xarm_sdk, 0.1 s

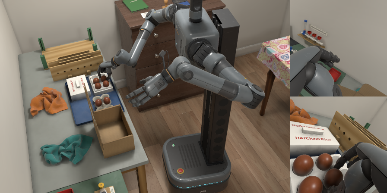R 569 -253 63, 24 6 -97, 78 -61 16, 22, tips 17 19 123, 26 70 125, 6 45 63, -14 42 57. L 418 395 486, 68 -45 -57, -56 -83 -1, 96, tips 17 13 122, 29 -106 123, 6 -107 125, -18 -107 121. Base. Camera 496 1480 1456, -8 -73 -68, -98 16 -6
right.set_servo_cartesian([569.4, -253.4, 63.2, 170.9, -11.2, 53.7])
right.set_gripper_position(190)
right.move_thumb(16.7, 19.2, 123.5)
right.move_index(25.6, 69.8, 124.8)
right.move_middle(5.6, 44.6, 63.1)
right.move_ring(-13.5, 42.4, 56.6)
left.set_servo_cartesian([417.9, 395.2, 486.1, -179.0, -55.0, -34.7])
left.set_gripper_position(850)
left.move_thumb(16.9, 12.6, 122.0)
left.move_index(29.1, -105.9, 123.5)
left.move_middle(5.6, -106.9, 124.6)
left.move_ring(-18.0, -107.0, 121.0)
base.move(0.0, 0.0, 0.0)

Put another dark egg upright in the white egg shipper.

right.set_servo_cartesian([569.3, -253.2, 63.6, 170.9, -11.2, 53.7])
right.set_gripper_position(53)
right.move_thumb(18.2, 26.8, 122.1)
right.move_index(25.1, 62.4, 123.2)
right.move_middle(5.6, 44.6, 63.0)
right.move_ring(-13.3, 41.7, 57.3)
left.set_servo_cartesian([417.8, 395.3, 486.1, -179.0, -55.1, -34.7])
